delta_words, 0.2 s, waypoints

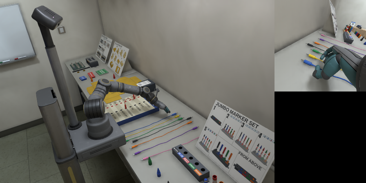R 89 937 1484, 49 84 23, 42 0 -91, 13, tips 14 21 90, 14 58 91, 5 37 62. Base. Camera 981, -6 45 89, 99 14 0

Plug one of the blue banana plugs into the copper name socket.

R right 17 down 12 away 6 close 1t501500500i500500500m500500499 B500500500
